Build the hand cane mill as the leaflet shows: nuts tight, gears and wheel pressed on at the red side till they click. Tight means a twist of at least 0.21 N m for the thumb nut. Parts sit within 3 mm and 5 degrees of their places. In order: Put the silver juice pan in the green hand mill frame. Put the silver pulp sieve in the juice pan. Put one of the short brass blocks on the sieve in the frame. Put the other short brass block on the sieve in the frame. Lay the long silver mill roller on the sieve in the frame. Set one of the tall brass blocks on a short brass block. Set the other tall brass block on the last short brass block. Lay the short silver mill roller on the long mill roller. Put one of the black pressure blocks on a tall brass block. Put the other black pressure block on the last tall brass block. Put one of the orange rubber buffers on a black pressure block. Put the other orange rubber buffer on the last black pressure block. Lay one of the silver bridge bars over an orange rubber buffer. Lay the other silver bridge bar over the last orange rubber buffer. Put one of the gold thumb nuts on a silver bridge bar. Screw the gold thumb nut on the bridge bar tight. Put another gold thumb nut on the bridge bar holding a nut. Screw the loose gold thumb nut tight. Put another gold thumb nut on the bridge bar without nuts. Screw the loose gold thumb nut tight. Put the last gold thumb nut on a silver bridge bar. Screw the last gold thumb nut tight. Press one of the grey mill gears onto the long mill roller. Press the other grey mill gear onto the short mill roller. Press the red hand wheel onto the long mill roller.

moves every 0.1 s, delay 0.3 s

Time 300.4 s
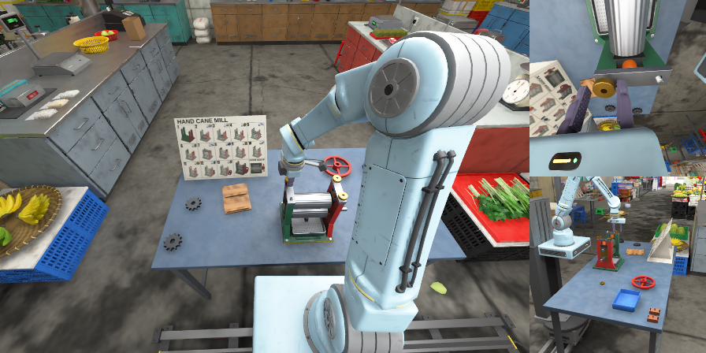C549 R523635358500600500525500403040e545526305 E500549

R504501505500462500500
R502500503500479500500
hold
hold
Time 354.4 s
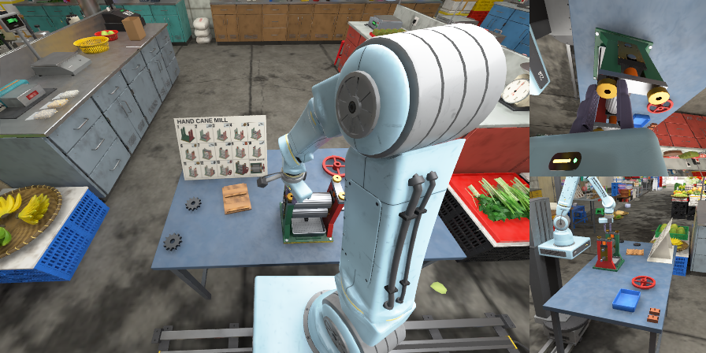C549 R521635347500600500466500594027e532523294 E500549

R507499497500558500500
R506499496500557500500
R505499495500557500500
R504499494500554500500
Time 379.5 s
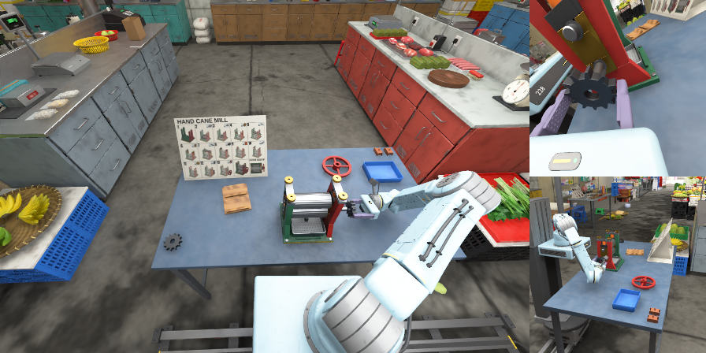C549 R584672363400500498498526596069e626603322 E500549

R490500500
R491500500
R492500500
R493499500
R496499500
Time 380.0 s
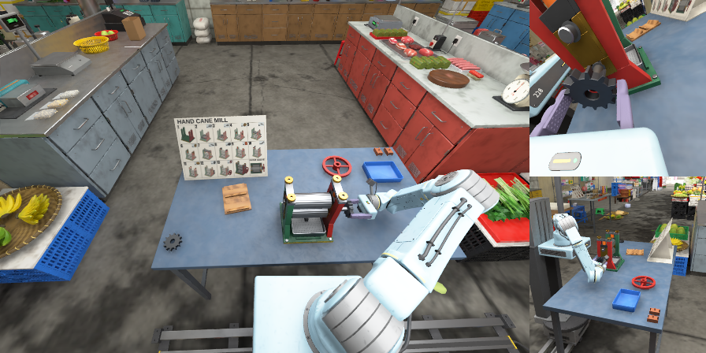C549 R581673363400500498498526596069e625602323 E500549

hold
hold
R489500499
R479500499
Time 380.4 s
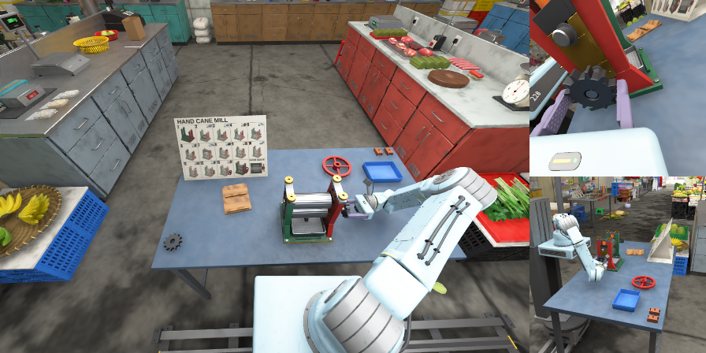C549 R579673363400500498498526596069e624601324 E500549

R478499499
R483499499
R487500499500499500500
R491500500
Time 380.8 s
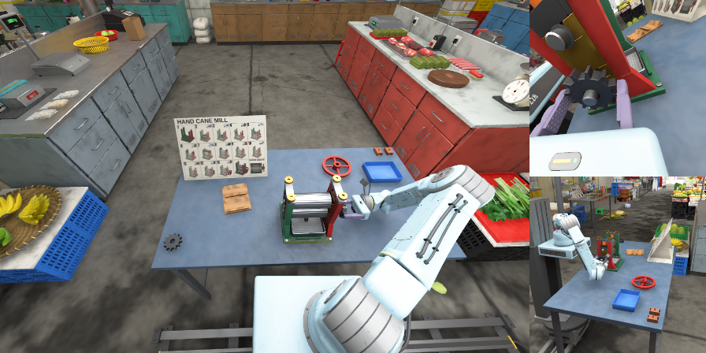C549 R574673363400500498498526596069e622600326 E500549

R494500500
hold
hold
R499500500
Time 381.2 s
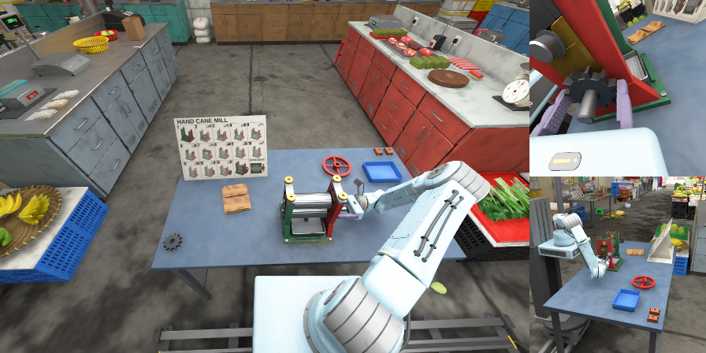C549 R569673363400500498498526596069e620599328 E500549

R504500500
hold
R504500500
hold
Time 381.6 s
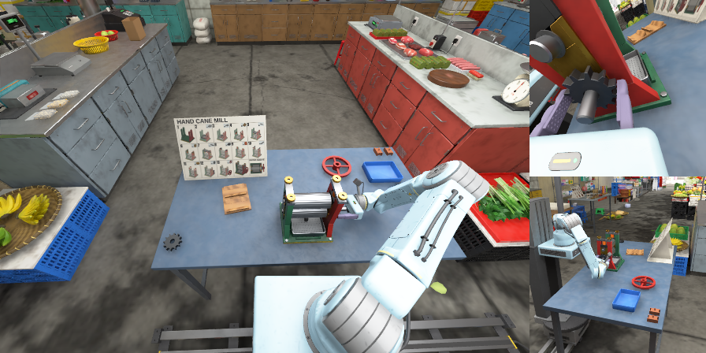C549 R569673363400500497497526596069e620599328 E500549

hold
R502499500
R501500500500500499514
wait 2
R501500501
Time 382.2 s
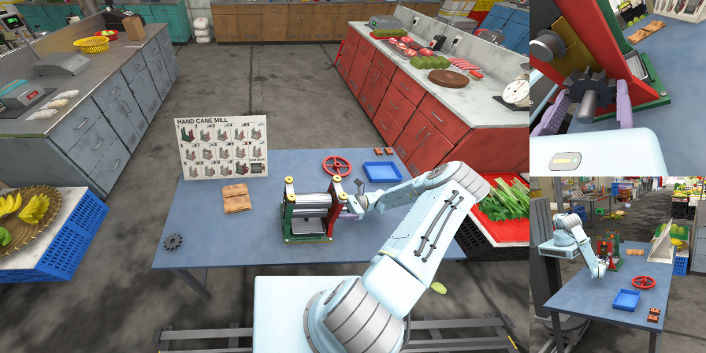C549 R570673363400500497497526596069e621599328 E500549

hold
R500500501
hold
hold
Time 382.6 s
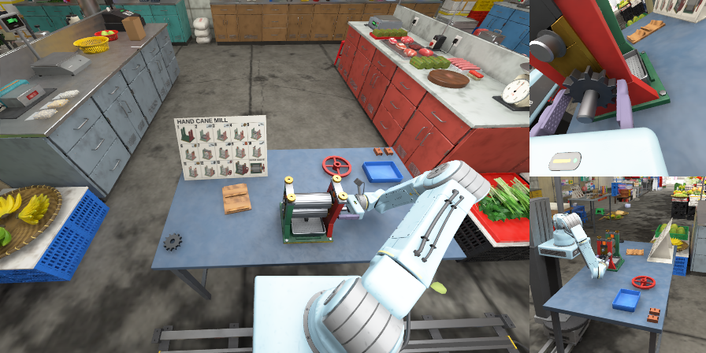C549 R570673363400501497498526596072e620599328 E500549

hold
R512500500
R523498501
R522486500
R513471500
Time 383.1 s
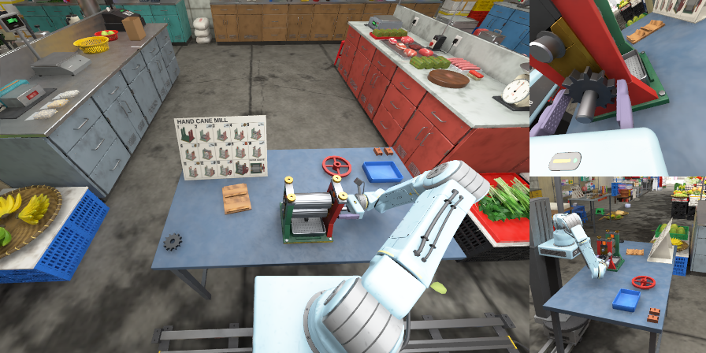C549 R570673363400501497497526596072e620599328 E500549

R506457500
R502450500501500500500
R499446500504500499500e494456483
R497446499508500497500
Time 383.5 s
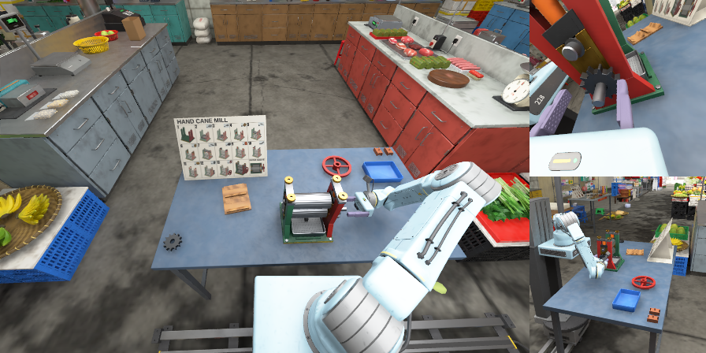C549 R578666363400501497498526596072e623595324 E500549

R492443498515499495500
R483443496521498493500
R472448493524497491500
R462453491525496490500
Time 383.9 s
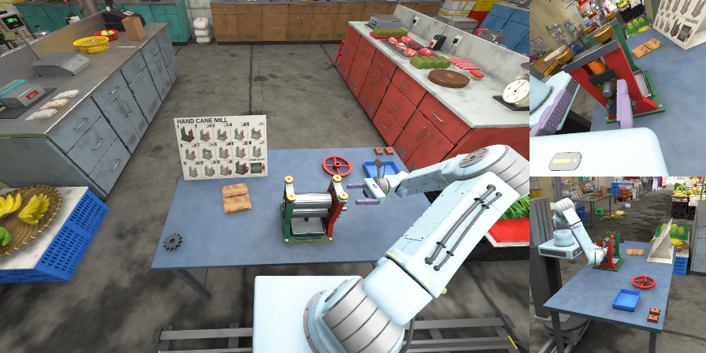C549 R578643363400504498498520598072e619575317 E500549

R453462489526495490500
R448471487527494490500
R443480486527492489500
R441486485528491489500
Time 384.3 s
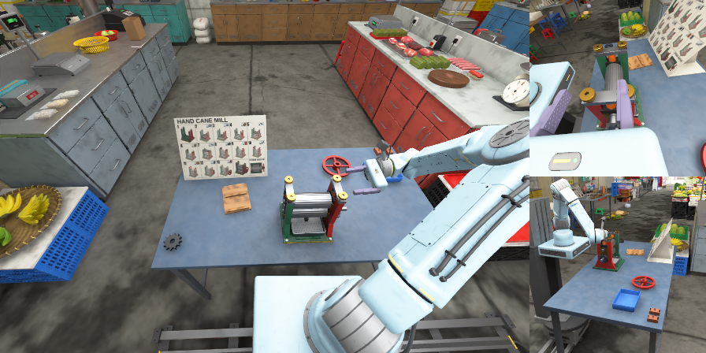C549 R566621360402518497495487599072e607551308 E500549

R440491485528489488500
R441495485528488488500e460476485
R440499485528486488500
R441502485527485488500
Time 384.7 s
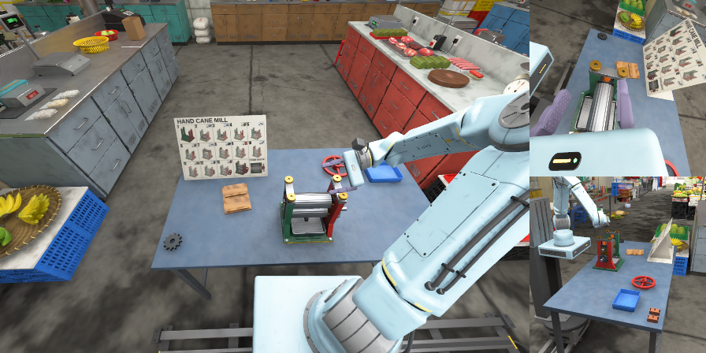C549 R542611355406535498479450584072e589534300 E500549

R441504485527483487500
R440506485527482487500
R440507485526480487500
R440508486525479487500
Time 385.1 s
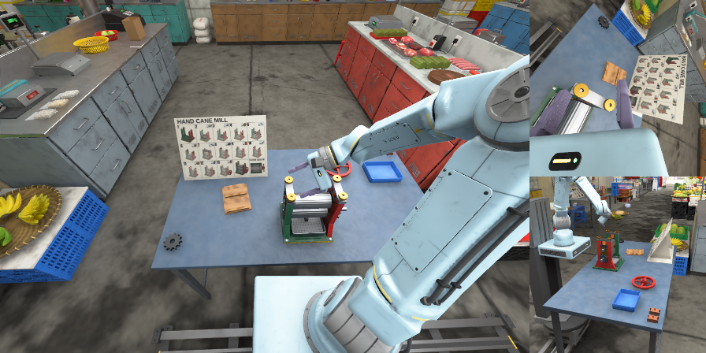C549 R516611348415552498454427551072e571525294 E500549

R441509487524478487500
R444510487522478487500e480503515
R449510488519479489500e482507521
R455510490516481491500e479507521
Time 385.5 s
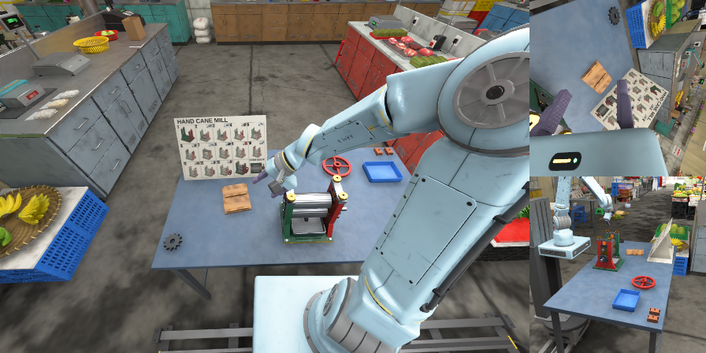C549 R490614342428569498431428504072e557522292 E500549

R459510490514482491500e472507517
R460512491512482491500e467508516
R460514491512482491500e463510514
R460516491512481491500e461511514
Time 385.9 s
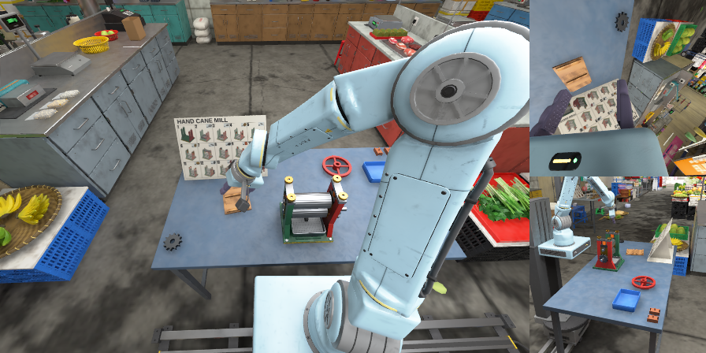C549 R468618336441581499426445462072e548524300 E500549

R460519490511480491500e459514515
R460522490510479490500e455517513
R459527490510477489500e450521510
R456533489511475489500e444526509
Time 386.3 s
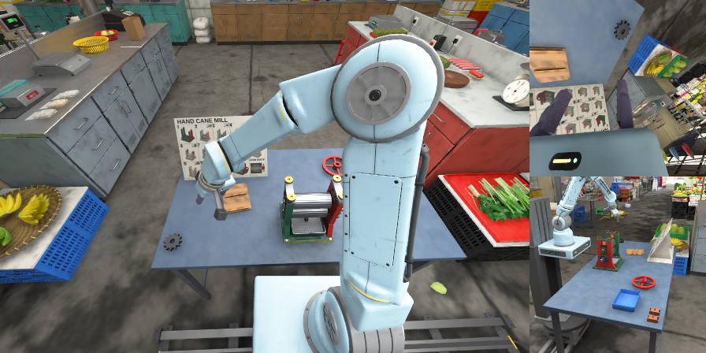C549 R450624332453588499434464434072e533528307 E500549

R456541489510473488500
R459546489509473488500
R465551491507473489500
R472555493505474489500
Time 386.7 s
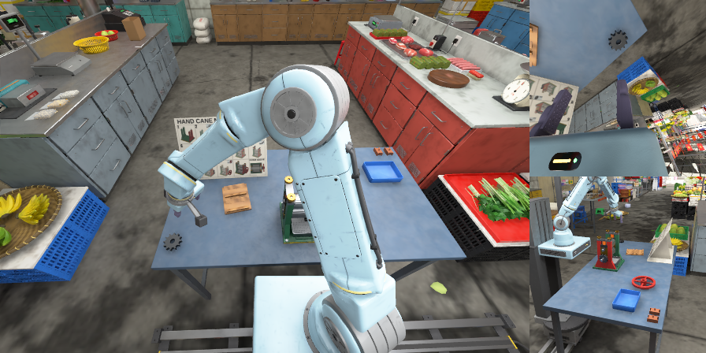C549 R432636328467595499458485411072e511537312 E500549

R479559495504475489500
R484561496503476490500
R490557497502479492500
R496550499501483493500
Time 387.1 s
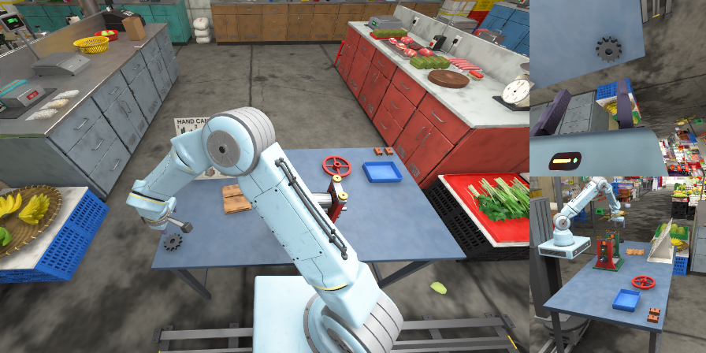C549 R416658324484599500495499400072e487556316 E500549

R500536500501489495500
R500523500501495498500
R501513500
R500505500
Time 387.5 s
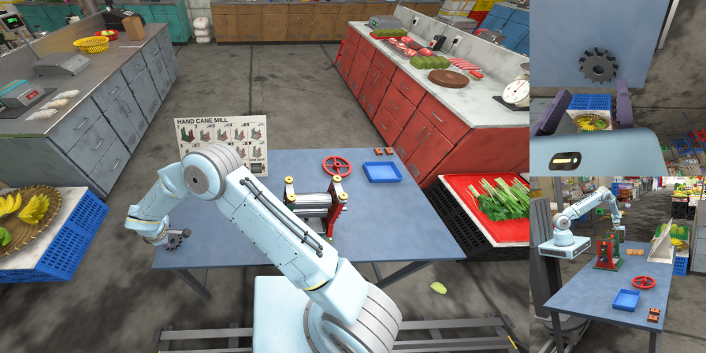C549 R411682322498600500527501404072e473576318 E500549

R500502500500500500500
hold
hold
hold
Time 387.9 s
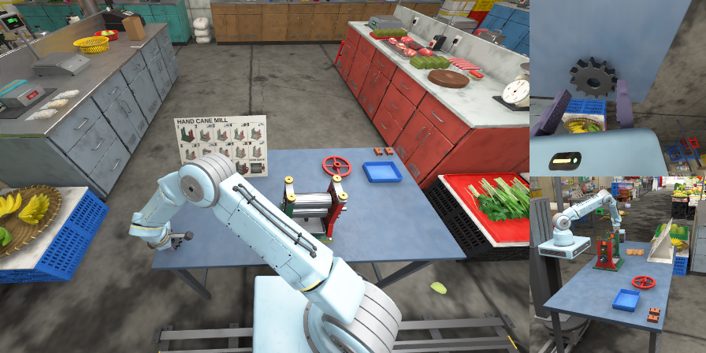C549 R411689323500600501531501405072e471581319 E500549

R500507501499500500500
R500514502
R500514501
R500510500
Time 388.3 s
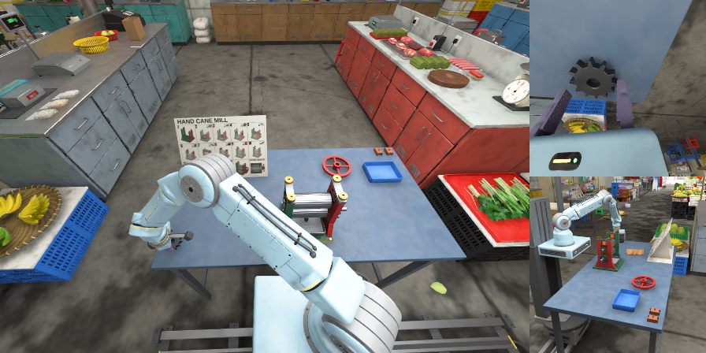C549 R411689323500600501531501405072e470581319 E500549

hold
hold
R500500500500500500487
hold
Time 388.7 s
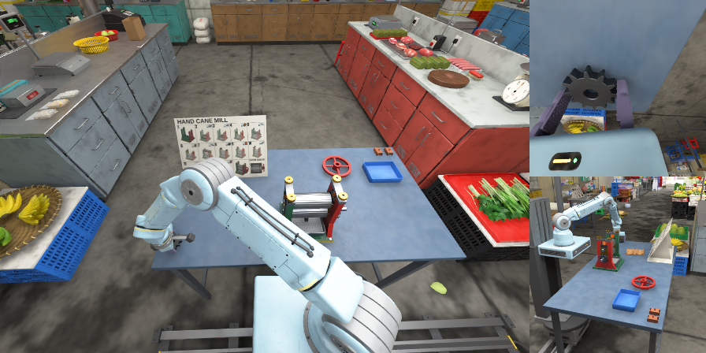C549 R411695323500600500531500405072e469586320 E500549

hold
hold
R500498499
R500491499
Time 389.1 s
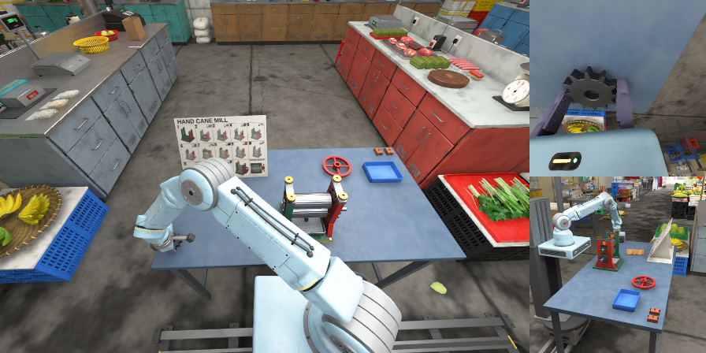C549 R411695323500600500531500405069e469586320 E500549

R500482500
R500479501
R500480500
R499485500
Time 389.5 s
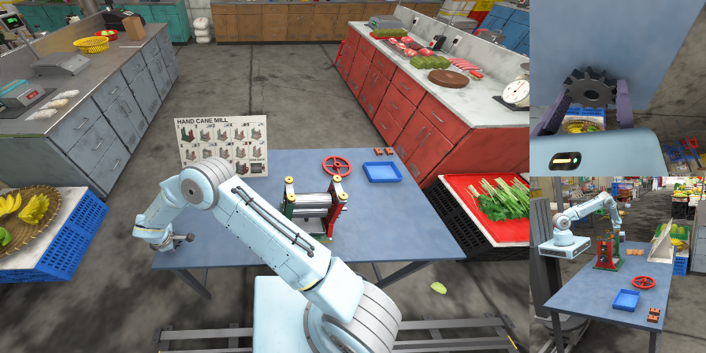C549 R412692323500600500531500405069e470585320 E500549

R500491500
R500496501
hold
hold
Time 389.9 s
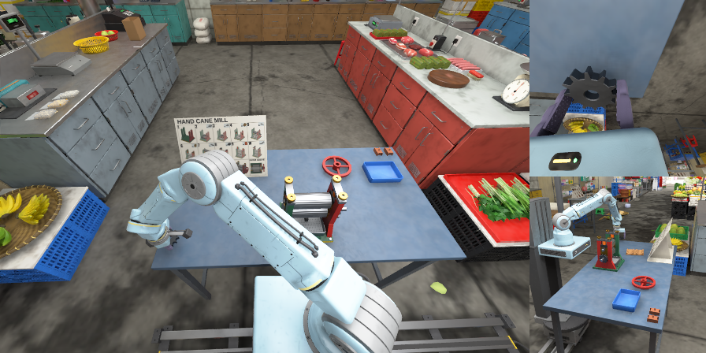C549 R411685323500600500531500405069e472579319 E500549

R500499500
R500496500
R500485500
R500471500
R501456500500505503500
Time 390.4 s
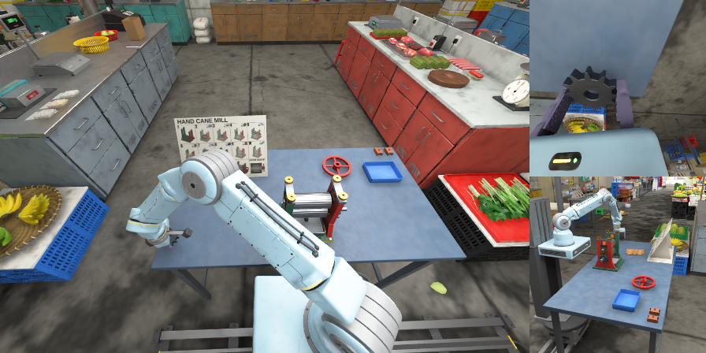C549 R412685323500600500531500405069e472579319 E500549

R504446501500510506500
R511442503499515508500e534456499
R517441504498518509500
R526443507497519511500
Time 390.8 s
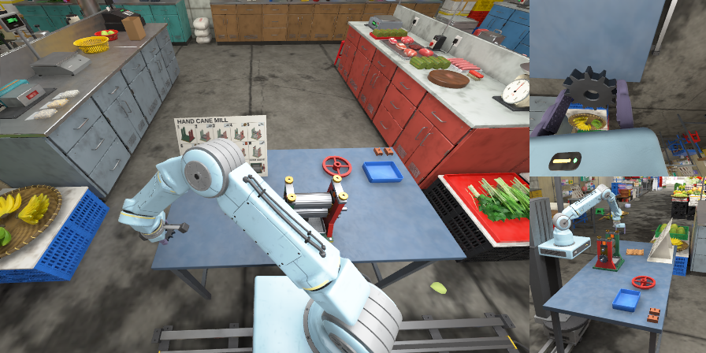C549 R412670323497600500526500404069e476571318 E500549

R534448508496520511500
R541455510495521511500
R546459512494522512500
R547466511493521512500e557468487
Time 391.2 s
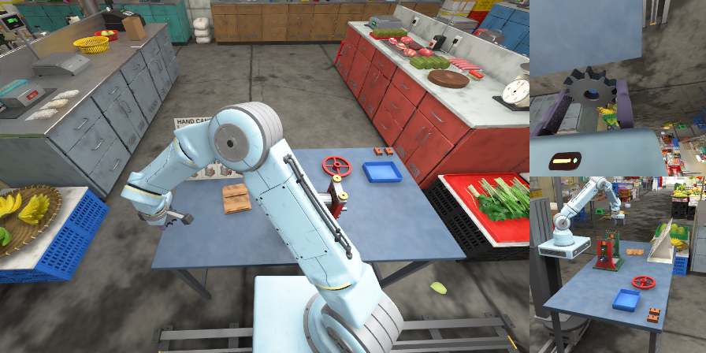C549 R421646325482598499500499400069e493551316 E500549

R548471512492521511500e551472480
R547476512491520511500e546476478
R546479512491519511500e543481479
R546482512491518510500e540485481
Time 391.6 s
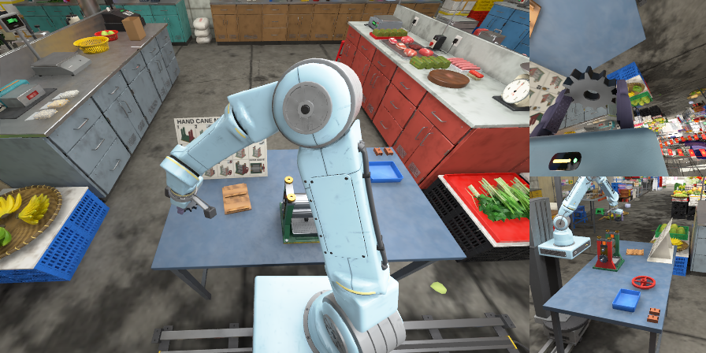C549 R440629330465594499469487406069e518534311 E500549

R545485511490517510500e536488481
R545486511489517511500e531490480
R548487512488518511500e524491477
R552487512486518512500e519492476
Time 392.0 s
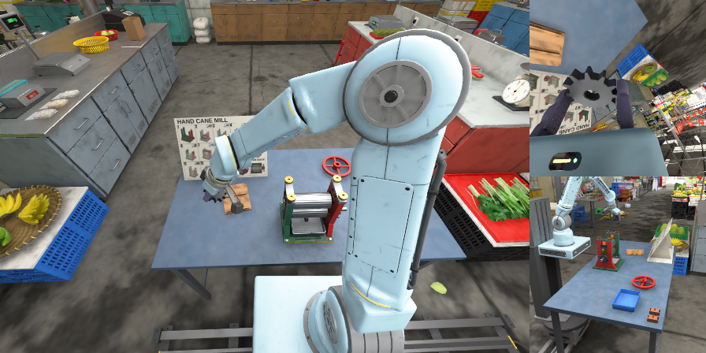C549 R460621334450587499448469421069e537525302 E500549

R556487513484519513500
R558487515482520514500
R558488515480518514500
R560488515479517514500
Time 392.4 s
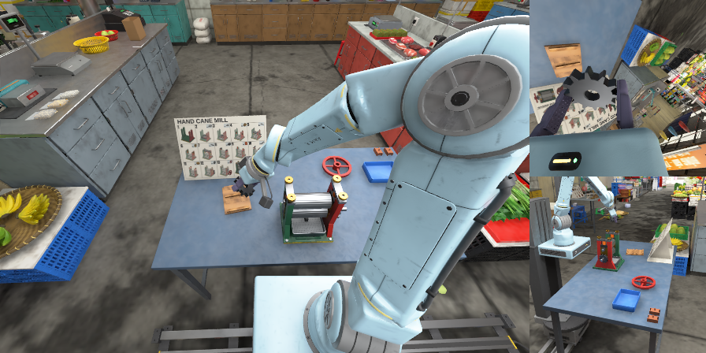C549 R482615339435576498437445445069e548521292 E500549

R559488515479516514500
R560489514478515514500
R560492514477513513500
R562494515476512513500
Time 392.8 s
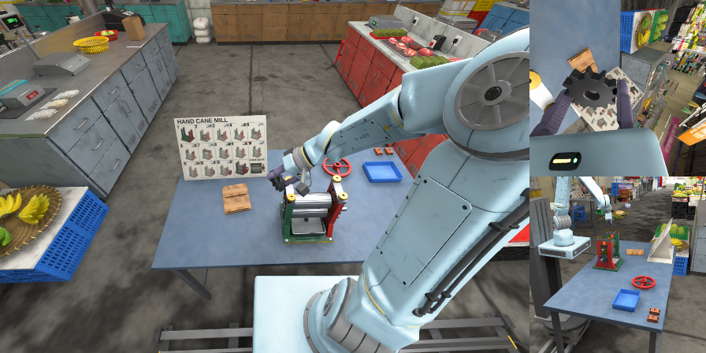C549 R507609346420560499441421482069e557521289 E500549

R561497515476511513500
R561501515476510513500
R560506514476508513500
R559511514477506512500
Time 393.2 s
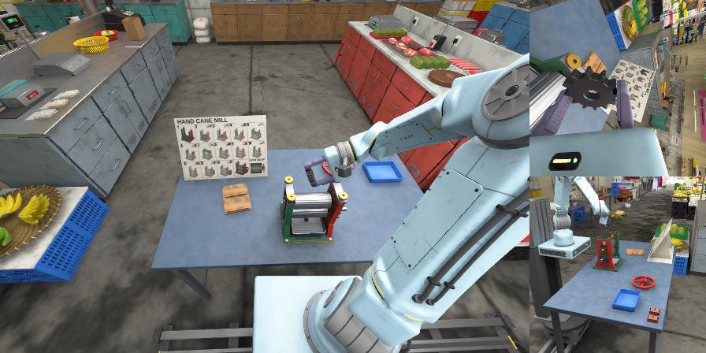C549 R533606351410543499458412521069e572525294 E500549

R558519514477505512500
R554528513477505512500
R547539511478504511500
R538548509479502510500
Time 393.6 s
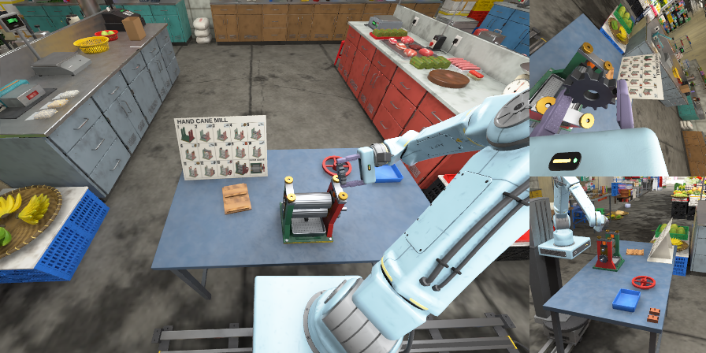C549 R559609357403525498478419554069e591536301 E500549

R526554507480501510500
R514557504482501509500
R505556501486500506500
R500548500
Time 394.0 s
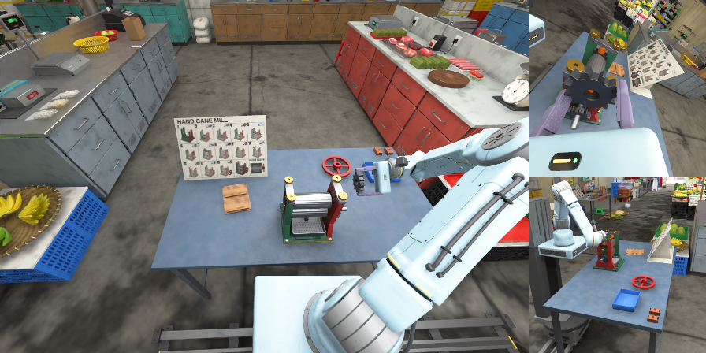C549 R578626362400508498494437577069e610557311 E500549

R494531500
R489515499
R489504499
hold
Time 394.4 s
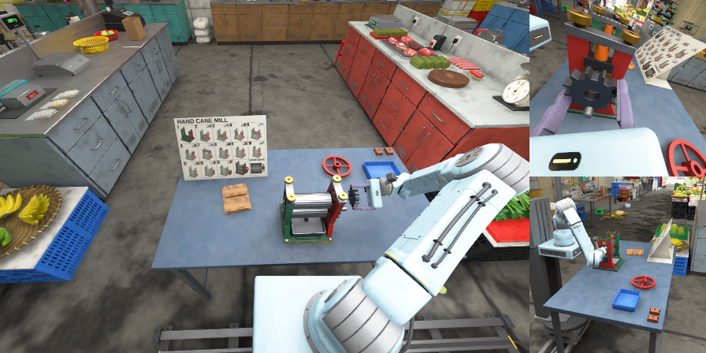C549 R580648362400500498498449586069e619578319 E500549

R499499500
R500500500499500500500
hold
hold
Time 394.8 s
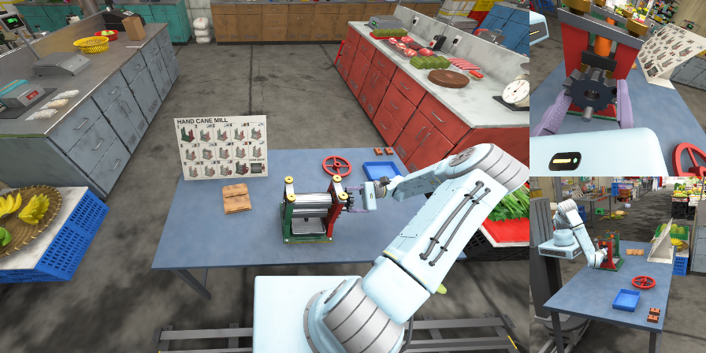C549 R577650362400500498498449586069e618580322 E500549

R499499500
R496499499499500501500
R492500499
R491500499499500500500
R491499499
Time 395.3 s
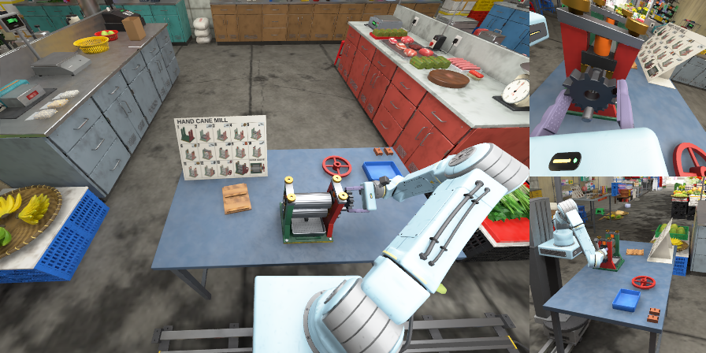C549 R577650362400500498498450586069e618580322 E500549

R492499499
R494500500
R496500500
hold
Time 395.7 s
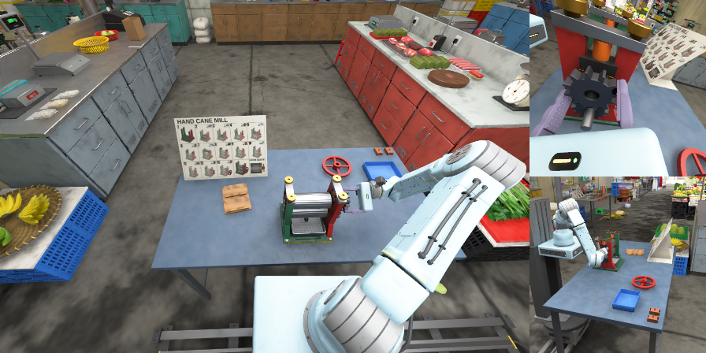C549 R573650362400500498498451587069e617579323 E500549

hold
hold
R496499500
R493499499
R491500499
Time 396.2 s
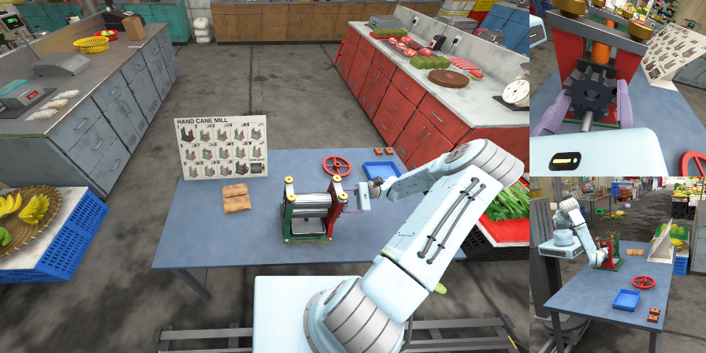C549 R571650362400500498498451587069e616579323 E500549

R493500500
R495500500
hold
hold
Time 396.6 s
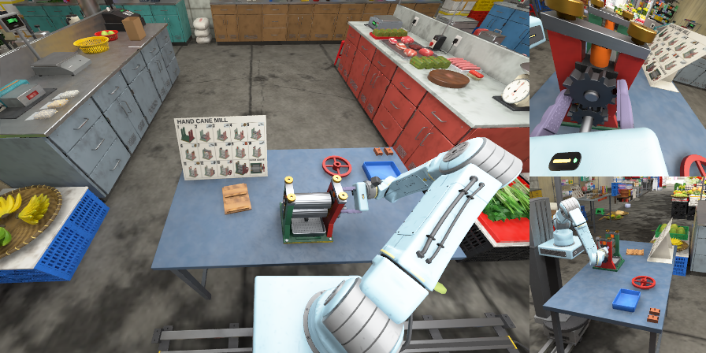C549 R569650362400500498498451587069e615578324 E500549

R500500500
R503500500
R503500500
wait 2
R502499500
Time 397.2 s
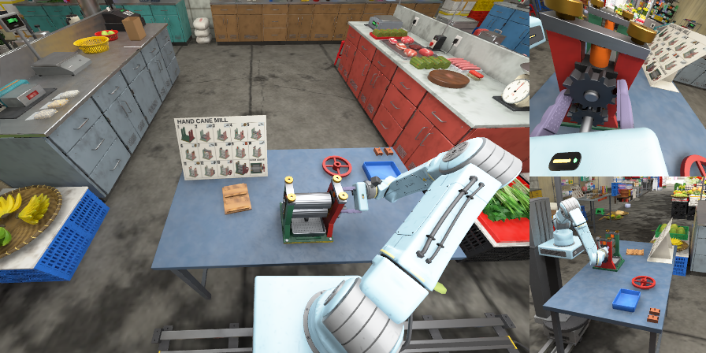C549 R569650362400500498498451587069e615578324 E500549

R501500500500500500514
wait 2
R500499500
R500499501
hold
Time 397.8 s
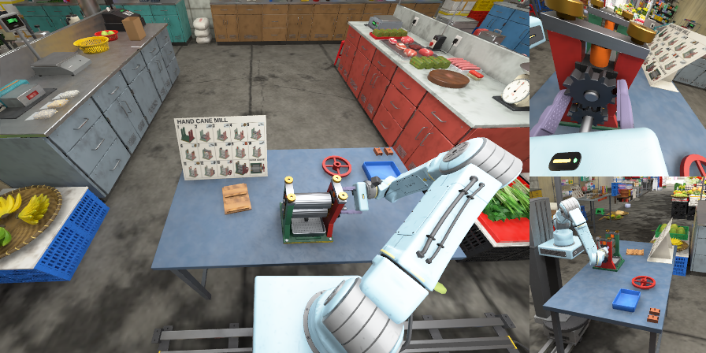C549 R569650362400500498498451587072e615578324 E500549

hold
hold
R512500500
R525500502501500499477
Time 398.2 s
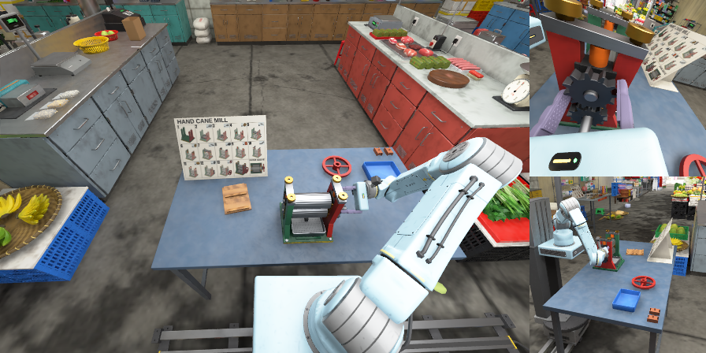C549 R569650362400500498498451587072e615578324 E500549

R531499509506500495500
R527498518513499490500
R517496532522497482500
R509495545529494475500
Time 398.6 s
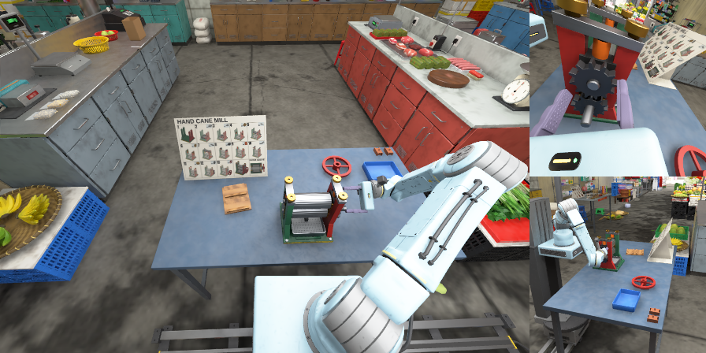C549 R576650363400501498498449586068e617579322 E500549

R502494550532490472500
R499496550533487472500
R500500548531483471500
R501506546529481471500
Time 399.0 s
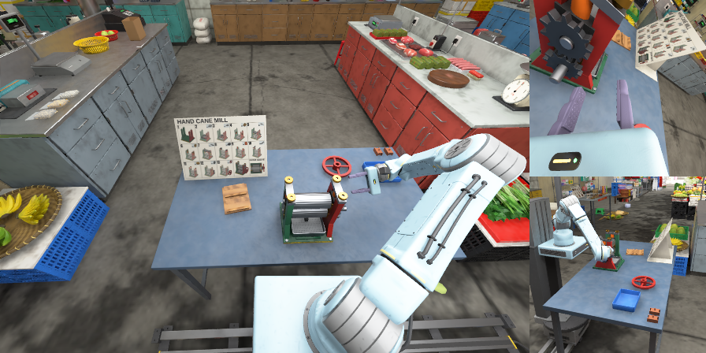C549 R583648378405531497474427563049e614575324 E500549

R503513544526478472500
R505520542524475472500
R507526541521473471500
R508530539518471470500
